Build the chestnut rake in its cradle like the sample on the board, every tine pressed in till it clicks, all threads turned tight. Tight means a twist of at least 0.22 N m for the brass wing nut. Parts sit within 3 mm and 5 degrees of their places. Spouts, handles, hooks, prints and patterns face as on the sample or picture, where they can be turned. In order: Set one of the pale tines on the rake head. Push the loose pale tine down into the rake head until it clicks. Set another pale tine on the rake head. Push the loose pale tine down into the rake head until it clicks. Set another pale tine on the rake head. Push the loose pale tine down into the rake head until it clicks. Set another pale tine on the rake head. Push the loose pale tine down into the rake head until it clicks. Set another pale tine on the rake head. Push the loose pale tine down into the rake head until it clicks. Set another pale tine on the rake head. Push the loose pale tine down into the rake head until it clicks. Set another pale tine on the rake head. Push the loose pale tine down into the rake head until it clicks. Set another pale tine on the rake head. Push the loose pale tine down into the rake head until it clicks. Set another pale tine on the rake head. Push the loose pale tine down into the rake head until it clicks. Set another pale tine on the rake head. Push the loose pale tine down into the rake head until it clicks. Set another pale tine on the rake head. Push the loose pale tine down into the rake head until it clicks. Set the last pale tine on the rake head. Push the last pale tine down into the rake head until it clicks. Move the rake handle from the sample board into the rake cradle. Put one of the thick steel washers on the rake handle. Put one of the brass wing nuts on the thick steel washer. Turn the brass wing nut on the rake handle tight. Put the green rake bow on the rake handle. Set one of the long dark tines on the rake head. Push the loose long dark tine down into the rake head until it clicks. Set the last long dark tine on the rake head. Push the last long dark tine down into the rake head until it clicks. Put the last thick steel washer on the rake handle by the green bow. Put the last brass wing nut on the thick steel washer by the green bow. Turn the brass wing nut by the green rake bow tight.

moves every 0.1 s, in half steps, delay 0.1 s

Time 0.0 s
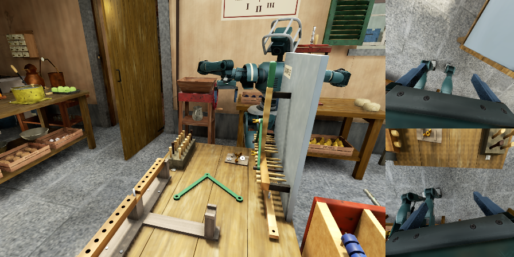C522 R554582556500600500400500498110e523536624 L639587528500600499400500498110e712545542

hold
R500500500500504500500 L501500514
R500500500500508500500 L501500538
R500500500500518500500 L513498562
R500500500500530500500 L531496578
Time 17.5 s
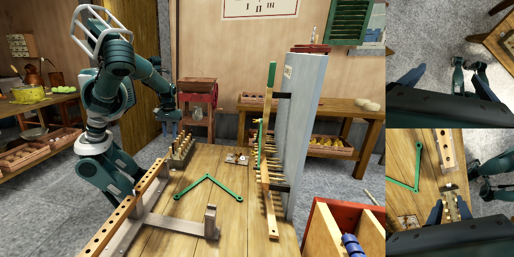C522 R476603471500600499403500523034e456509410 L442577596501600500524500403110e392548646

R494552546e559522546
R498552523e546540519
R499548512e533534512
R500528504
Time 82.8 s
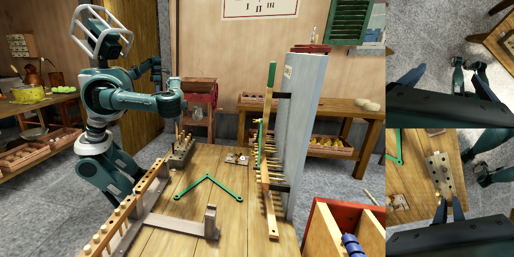C522 R480594499500600500403500524014e481550422 L442577596501600500524500403110e392547646

R474478396
R473492390e421494397
R472500388
R472502388
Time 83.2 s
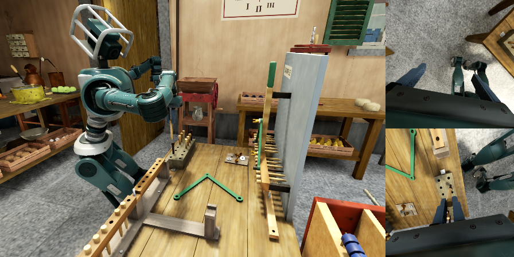C522 R475589477500600500403500525014e464549401 L442577596501600500524500403110e392548646

R472502388
R473502388
R472500391
R473500390
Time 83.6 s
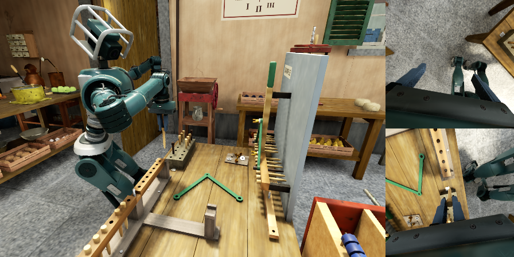C522 R469590453500600500403500524014e436550384 L442577596501600500524500403110e392548646

R473500390
R473500390500500500500
R473500388
R473500388
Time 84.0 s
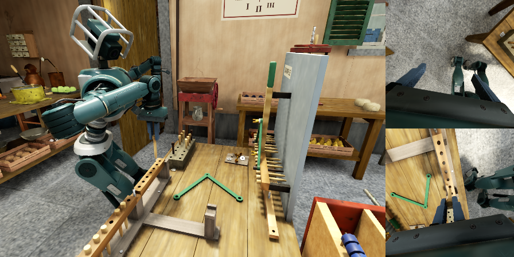C522 R463590427500600501403500524014e406550380 L442577596501600500524500403110e392548646

R473500390
R473502390e408482522
R473500388e421472525
R473500390e438478523
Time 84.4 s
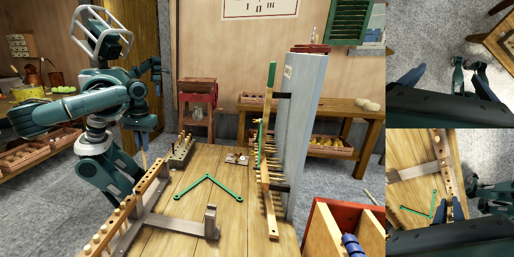C522 R457590403500600501403500525014e385547385 L442577596501600500524500403110e392547646

R475502398e455492518
R478506408e471502513
R484518434
R491530460
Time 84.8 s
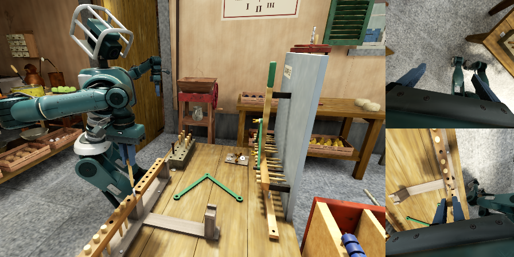C522 R453591384500600501403500524014e378547388 L442577596501600500524500403110e392548646

R497522481
R499508494
hold
hold
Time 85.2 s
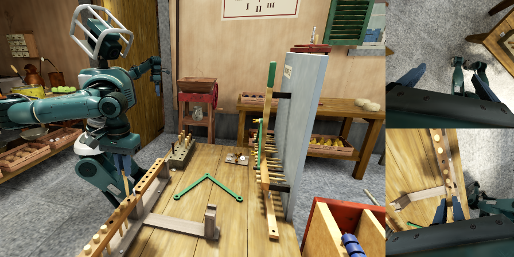C522 R452594382500600500403500524014e377547388 L442577596501600500524500403110e392547646

hold
R500510500
R500520500
R497524499
R500526500
